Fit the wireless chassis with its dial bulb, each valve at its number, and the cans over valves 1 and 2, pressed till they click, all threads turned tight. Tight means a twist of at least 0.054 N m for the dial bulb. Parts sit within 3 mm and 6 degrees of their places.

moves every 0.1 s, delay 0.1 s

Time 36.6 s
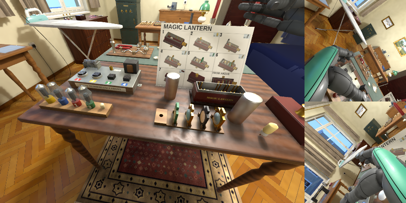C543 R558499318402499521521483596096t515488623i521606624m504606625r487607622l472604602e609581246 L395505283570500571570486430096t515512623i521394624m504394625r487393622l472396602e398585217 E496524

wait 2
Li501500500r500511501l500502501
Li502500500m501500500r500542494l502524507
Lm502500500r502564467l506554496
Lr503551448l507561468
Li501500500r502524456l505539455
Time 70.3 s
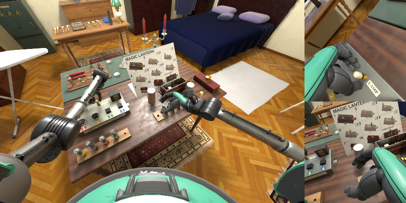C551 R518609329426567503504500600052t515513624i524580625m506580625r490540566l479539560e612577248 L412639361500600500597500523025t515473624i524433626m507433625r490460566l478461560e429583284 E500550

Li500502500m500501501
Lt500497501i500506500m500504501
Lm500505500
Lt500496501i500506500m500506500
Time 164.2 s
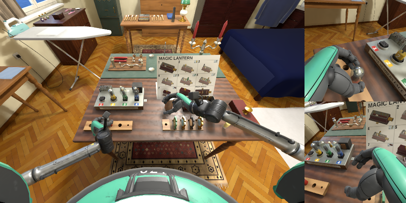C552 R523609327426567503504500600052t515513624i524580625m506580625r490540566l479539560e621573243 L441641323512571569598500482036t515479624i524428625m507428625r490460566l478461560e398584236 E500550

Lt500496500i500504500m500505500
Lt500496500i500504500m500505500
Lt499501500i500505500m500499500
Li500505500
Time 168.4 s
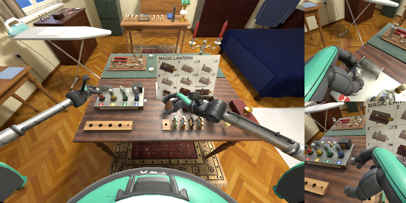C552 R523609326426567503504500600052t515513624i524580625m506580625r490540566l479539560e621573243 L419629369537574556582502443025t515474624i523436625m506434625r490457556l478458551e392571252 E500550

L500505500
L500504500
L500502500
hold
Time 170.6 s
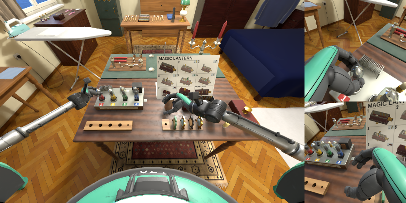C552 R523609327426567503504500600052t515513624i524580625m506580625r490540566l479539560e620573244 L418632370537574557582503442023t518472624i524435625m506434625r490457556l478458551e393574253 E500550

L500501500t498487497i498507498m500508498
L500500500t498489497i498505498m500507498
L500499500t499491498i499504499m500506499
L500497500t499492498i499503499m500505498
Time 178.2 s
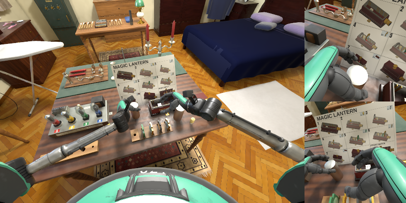C551 R517609329426567503504500600052t515513624i524580625m506580625r490540566l479539560e612577248 L475635345545571554577500436074t515498625i524409626m506409625r491460566l479461560e404591253 E500550

L498509502
L499505501
hold
hold
Lt500496500i500504500m500505500
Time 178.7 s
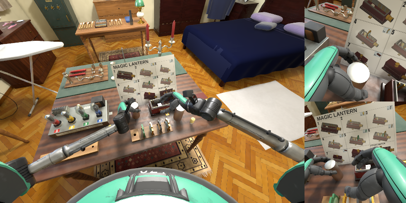C551 R517609329426567503504500600052t515513624i524580625m506580625r490540566l479539560e612577248 L475637346545571555577500436074t515498625i524409626m506409625r491460566l479461560e404591253 E500550

hold
Lt500496500m500505500
Lt500496500i500504500m500505500
Lt500496500m500505500
Li500504500m500505500
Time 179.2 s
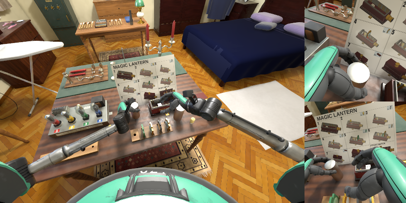C551 R517609329426567503504500600052t515513624i524580625m506580625r490540566l479539560e612577248 L475637346545571555577500436064t515494625i524414626m506415625r491460566l479461560e404591253 E500550

Lt500496500i500504500m500505500
Lt500496500i500504500m500505500
Lt500496500i500505500m500505500
Lt500496500i500505500m500502500
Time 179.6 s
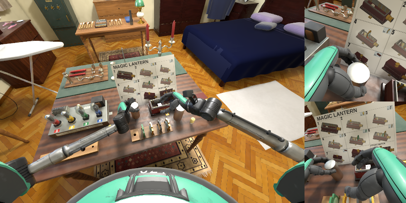C551 R517609329426567503504500600052t515513624i524580625m506580625r490540566l479539560e612577248 L475637346545571555577500436054t515489625i524419626m506421625r491460566l479461560e404591253 E500550

Lt500501500i500505500m500499500
Li500506500m500499500
Lt500496499i500502499m500503499
Lt501487499i499504499m500507499r500500498l500500498
Lt501480498i499506499m500509498r500500497
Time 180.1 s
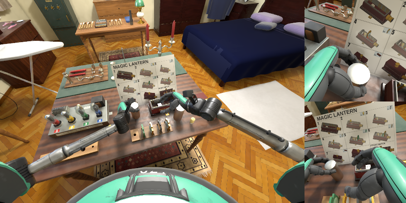C551 R517609329426567503504500600052t515513624i524580625m506580625r490540566l479539560e612577248 L475637346545571555577500436052t515490625i524424626m506422625r491460566l479461560e404591253 E500550

Li499508499l501500497
L499500501t501481498i499509499m500510498r500500497
L499495501r499500497l501500498
L499490501l500500498
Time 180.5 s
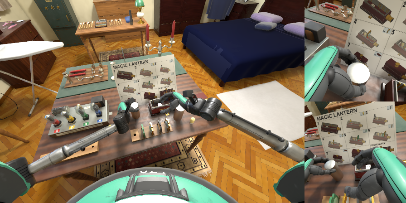C551 R517609329426567503504500600052t515513624i524580625m506580625r490540566l479539560e612577248 L475637345545571554577500436049t515487625i523424625m507423625r491460563l479461557e404591253 E500550

L499486501r500500497l500500498
L497479501
L493469500t501481497r500499497l500499498e495494505
L487461500500501500500e488488505
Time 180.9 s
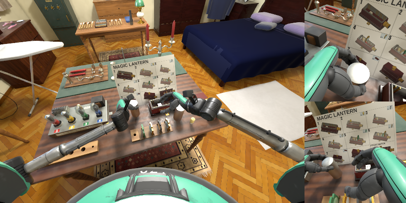C551 R517609329426567503504500600052t515513624i524580625m506580625r490540566l479539560e612577248 L475630345545571555577501436049t515487625i523424625m507423625r490460560l479461554e402590254 E500550

L480455499500502500500e483483503
L475453498499502499500r500499498l500499498e480480501
L474452497499502499500e480478500
L475454498500502500500e482478501
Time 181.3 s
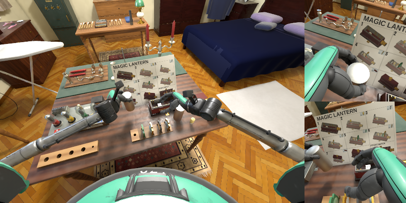C551 R517609329426567503504500600052t515513624i524580625m506580625r490540566l479539560e612577248 L468610344546571554576500435048t515487625i523424625m507423625r490459557l478459552e393581254 E500550

L478459499500502500500r499499499l500499499
L484473499
L492488500500501500500
hold
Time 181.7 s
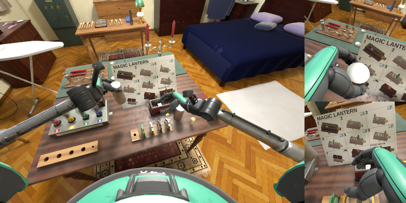C551 R517609329426567503504500600052t515513624i524580625m506580625r490540566l479539560e612577248 L459592343547571552574499433048t515487625i523424625m507423625r490458556l478458551e384569252 E500550

hold
hold
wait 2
L497503502
hold
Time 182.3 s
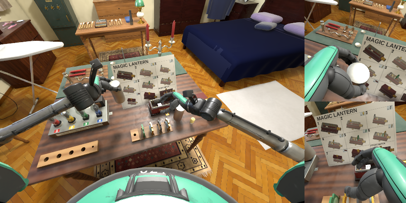C551 R517609329426567503504500600052t515513624i524580625m506580625r490540566l479539560e612577248 L459591343548571552574500433048t515487625i523424625m507423625r490458556l478458551e383569252 E500550

hold
L498503501
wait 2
B499505504
B498514511
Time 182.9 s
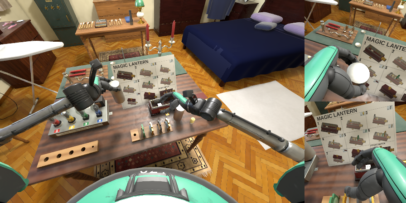C551 R517609329426567503504500600052t515513624i524580625m506580625r490540566l479539560e612577248 L459592343548571552574500433048t515487625i523424625m507423625r490458556l478458551e383569252 E500550

B495524519
B493532525
B492539531
B492545537
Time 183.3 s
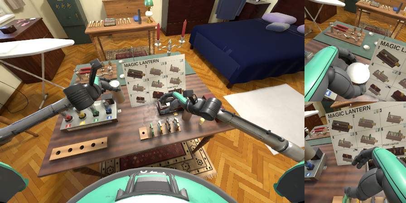C551 R517609329426567503504500600052t515513624i524580625m506580625r490540566l479539560e615577247 L459592343548571552574500433048t515487625i523424625m507423625r490458556l478458551e386569253 E500550

B492548540
B492548540
B492547539
B492544536
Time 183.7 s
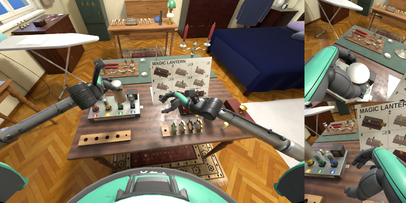C551 R521609331426567503503499600052t515513624i524580625m506580625r490540566l479539560e621576250 L462592345548570553574500433048t515487625i523424625m507423625r490458556l478458551e393571258 E500550

B492538530
B492530524
Lt500482497i500509498m499510497r500499500 B494522517
B496513510
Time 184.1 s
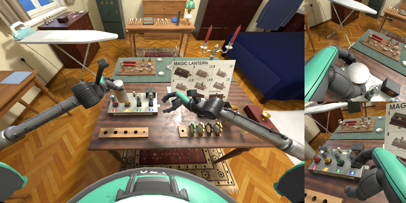C551 R523610332426567503504500600052t515513624i524580625m506580625r490540566l479539560e622575251 L464593346548570552574499433048t515487625i523424625m507423625r490458556l478458551e395573259 E500550

hold
hold
Li499507499m500509498
hold
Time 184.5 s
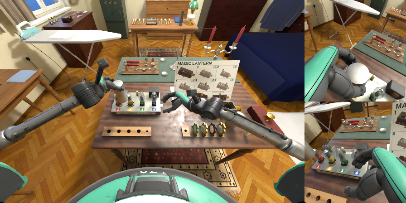C551 R522610332426567503504500600052t515513624i524580625m506580625r490540566l479539560e619575251 L463592346548570552574500433048t515488624i524425625m506424625r490457556l478458551e392573258 E500550

hold
hold
R500502503
hold
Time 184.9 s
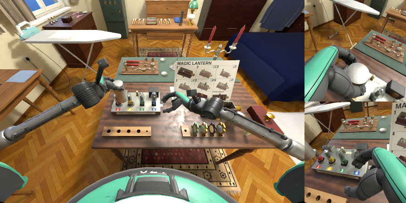C551 R522610332426567503504500600052t515513624i524580625m506580625r490540566l479539560e620575251 L464592346548570552574500433048t515487624i524425625m506424625r490457556l478458551e392573258 E500550

hold
hold
R500501502 L502500510
L505499520499500501500
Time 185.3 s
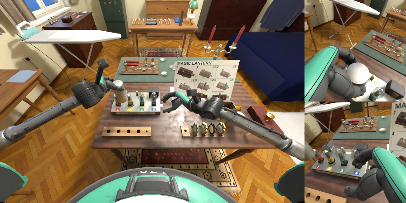C551 R522610332426567503504500600052t515513624i524580625m506580625r490540566l479539560e619575251 L463592346548571552574500433048t515487624i524425625m506424625r490457556l478458551e392573258 E500550

R500502503 L507498529499501502500
L508498534
L508501532500500502500
L506504525
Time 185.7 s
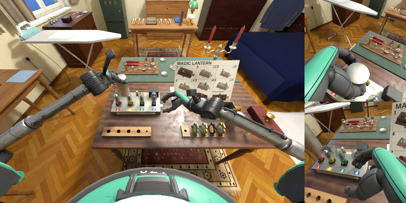C551 R522609332426567503504500600052t515513624i524580625m506580625r490540566l479539560e619576251 L467591358547572551573501432048t515487624i524425625m506424625r490457556l478458551e398577265 E500550

L503510515500500501500
L500514507
L500511503
L500505502
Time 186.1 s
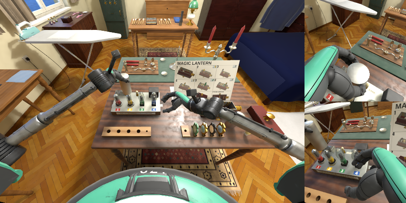C551 R522609332426567503504500600052t515513624i524580625m506580625r490540566l479539560e619576251 L468595363546573551573502432048t515487624i524425625m506424625r490457556l478458551e403579269 E500550

hold
hold
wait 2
L501501502
hold
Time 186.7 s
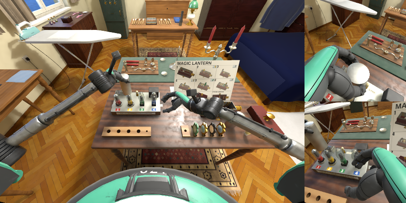C551 R522609332426567503504500600052t515513624i524580625m506580625r490540566l479539560e619576251 L468595363546573551573502432048t515487624i524425625m506424625r490457556l478458551e403579269 E500550

hold
hold
L500507504498500499500e492495495
L499515506497500499500
L499525505498500499500t502481497
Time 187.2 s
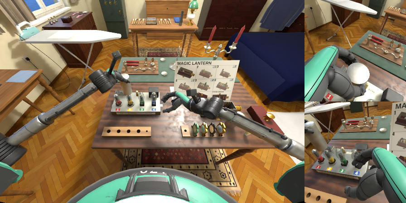C551 R522609332426567503504500600052t515513624i524580625m506580625r490540566l479539560e619576251 L468596363546573551573501432048t515487624i524425625m506424625r490457556l478458551e403579270 E500550

L500533503
L500540502
L500543502
L500538501e496505487
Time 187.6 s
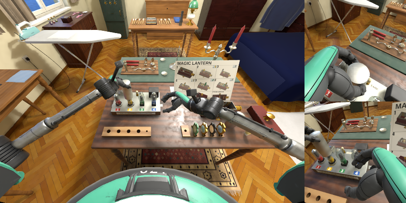C551 R522609332426567503504500600052t515513624i524580625m506580625r490540566l479539560e619576251 L468609364547573549573499432048t515487624i524424625m506424625r490457556l478458551e404582267 E500550

L500529501e495501489
L500517502
hold
L500503502499500500500
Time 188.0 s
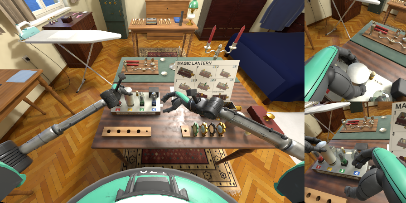C551 R522609332426567503504500600052t515513624i524580625m506580625r490540566l479539560e619576251 L468620364547573549573499432048t515487624i524424625m506424625r490457556l478458551e406585265 E500550

hold
hold
L500502501501500501500
L500502501502500502500
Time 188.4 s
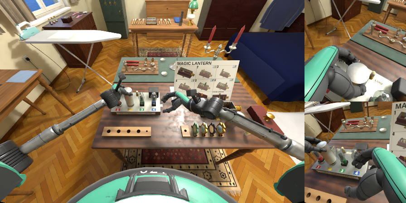C551 R522610332426567503504500600052t515513624i524580625m506580625r490540566l479539560e619576251 L468621364547574549573499432048t515487624i524424625m506424625r490457556l478458551e406585265 E500550

L500505501501500502500
L500508502t500481497
L500509502
L500509502
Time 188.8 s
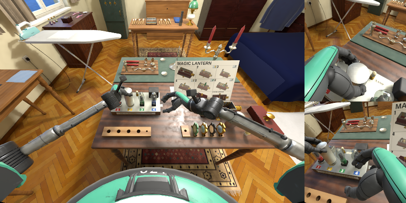C551 R522610332426567503504500600052t515513624i524580625m506580625r490540566l479539560e619576251 L468622363545574550573501432048t515487624i524424625m506424625r490457556l478458551e406585265 E500550

L500509502
L500509502
L500508502
L500508502
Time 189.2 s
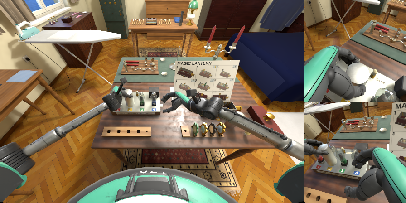C551 R522610332426567503504500600052t515513624i524580625m506580625r490540566l479539560e619576251 L468625363545574550573501432048t515487624i524424625m506423625r490457556l478458551e407586264 E500550

hold
hold
hold
L500504502t501472494i499513498m500514495l501501501
L500505502t502464491i498517497m500518494
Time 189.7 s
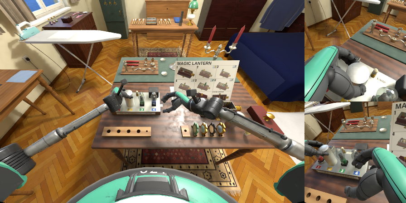C551 R522610332426567503504500600052t515513624i524580625m506580625r490540566l479539560e619576251 L468626363545574550573501432048t515487624i524424625m506423625r490457556l478458551e407587264 E500550

L500507502t502463491
L500509502t502462490i498518496m499519494
L500512502l500499499
L500514502
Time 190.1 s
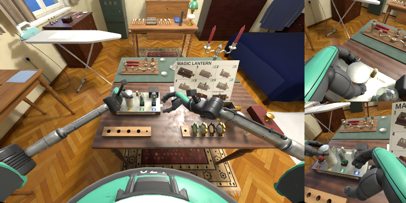C551 R522609332426567503504500600052t515513624i524580625m506580625r490540566l479539560e619576252 L468627364546573551573502432047t516486624i524425625m507424625r490457556l478459551e407587264 E500550

L500516502
L500517502
L500517501
hold
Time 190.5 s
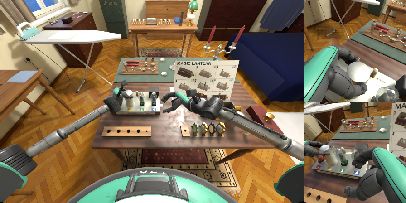C551 R522609332426567503504499600052t515513624i524580625m506580625r490540566l479539560e619576252 L468628364546573551573502432047t518486624i525425625m507424624r490457556l478458551e408587265 E500550

hold
L500510502t499470493i498515497m499514497
L500507501t498478496i498511498m499511498
L500505502t498482498i498508499m499509499
L501503502t498486498i498507499m499507499
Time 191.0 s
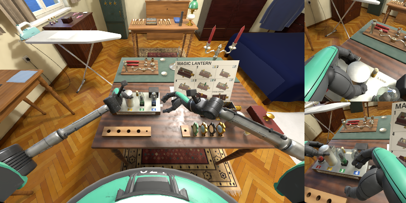C551 R522609332426567503504500600052t515513624i524580625m506580625r490540566l479539560e619576252 L468628364545573551573502432047t518487624i525425625m507424624r490457556l478458551e408587264 E500550

L501502502t498488499i499506500m500506500
L501501502t499489499i499505499
L500500502t499491499m500505499
L500499502t499491499i500504499m500505499r500500501l501501501
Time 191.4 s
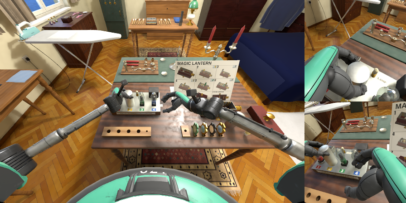C551 R522609332426567503504500600052t515513624i524580625m506580625r490540566l479539560e619576251 L468627364545574550573502432049t517488624i524425626m506423625r490457556l478458551e408587264 E500550

Lt500492500
L500499501r500501502l501501502
Lt501492500i499503500r500501502
Lt501493499m500504499l500501502
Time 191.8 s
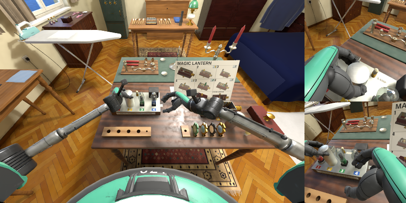C551 R522609332426567503504500600052t515513624i524580625m506580625r490540566l479539560e619576251 L468627363545574550573501432049t516488625i524425625m506423625r490457557l479459552e408587264 E500550

Lt501495500i499503500m500503500l500500501
L500500502t500498500i500501500m500501500l500500499
L500499502t500501500i501500500m500499500r500500499
L500499501t500501500i501499500
L500499501t500502500i500498500m500498500
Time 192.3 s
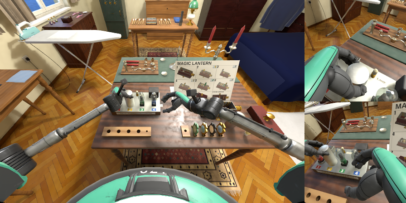C551 R522609332426567503504500600052t515513624i524580625m506580625r490540566l479539560e619576251 L468626364545574550573501432051t516489625i524424626m506422626r490458558l478459552e408587264 E500550

L500498502t500503500i500497500m500498500e489494494
L500496502t500505500i500493500m500493500r500500501l500500501
L500495502t500508500i500488500m500489500r500500503l500500503
L499492501500499501500t500505500r500500504l500501503
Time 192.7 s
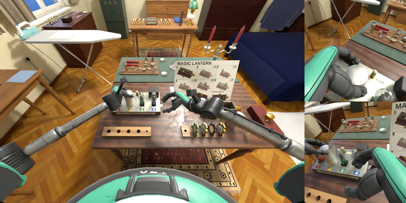C551 R522610332426567503504500600052t515513624i524580625m506580625r490540566l479539560e619576251 L468624363545574550573501432057t516492625i524420626m506419626r490458558l478459552e407586265 E500550

L499485495502498503500r500500504l501503504
L498479488504496507500r500500503l501502503
L497480475507493514500t499500500l501501503
L496484465511490519500r500500502e494503484
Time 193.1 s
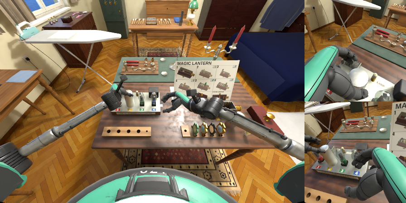C551 R522610332426567503504500600052t515513624i524580625m506580625r490540566l479539560e619576251 L467617361540574554575507434072t516497625i524410626m506410626r490458563l479462557e406585264 E500550

L497488464512489519500e497505485
L497491471510491516500l500500501
L498496484506494509500r500501501
Ll500499501
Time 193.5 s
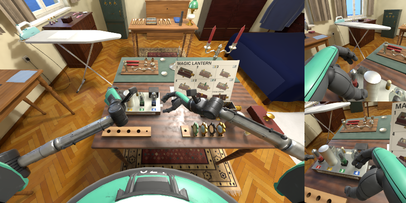C551 R522609332426567503504500600052t515513624i524580625m506580625r490540566l479539560e619576252 L464610347512572569577537448072t515497625i524410626m506410626r490458564l479462558e406588260 E500550

L501503501500500501500r500501501
Lr500501501
hold
B500497499
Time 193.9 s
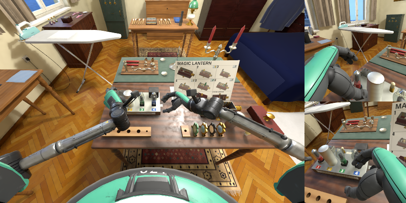C551 R522609332426567503504500600052t515513624i524580625m506580625r490540566l479539560e619576251 L464610345509570570577540450072t515497625i524410626m506410626r490460566l479461559e407588260 E500550

B500492497
B500486496
B500480494
B500474492
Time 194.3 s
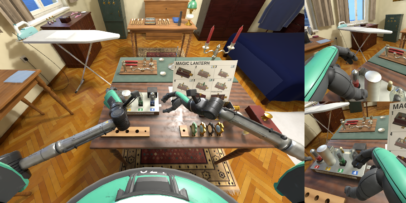C551 R522609332426567503504500600052t515513624i524580625m506580625r490540566l479539560e620576251 L465610345509570570577540450072t515497625i524410626m506410626r490460566l479461560e408588260 E500550

B500469490
B500464489
B500460488
B500456487
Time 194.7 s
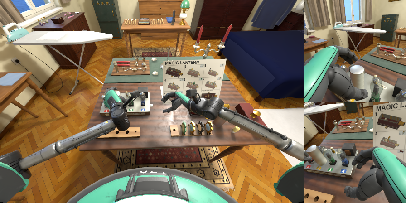C551 R522610332426567503504500600052t515513624i524580625m506580625r490540566l479539560e619576251 L464610345509570570577540450072t515497625i524410626m506410626r490460566l479461560e407588259 E500550

B501452486
B501449485
B501446485
B501444484
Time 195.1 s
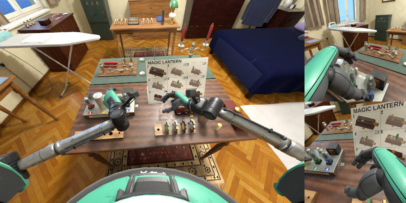C551 R521610331426567503504500600052t515513624i524580625m506580625r490540566l479539560e617576250 L463609344509571570577540450072t515497625i524410626m506410626r490460566l479461560e404588258 E500550

B501443483
B501443482
B500443483
B499443482
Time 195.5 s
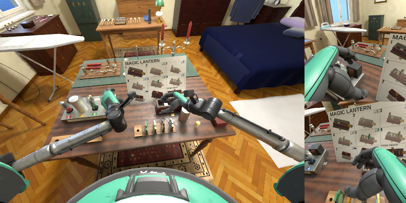C551 R518609329425567503504500600052t515513624i524580625m506580625r490540566l479539560e612577248 L460609343509571570577540450072t515497625i524410626m506410626r490460566l479461560e398586255 E500550

B498444481
B498446481
B497448482
B498450484
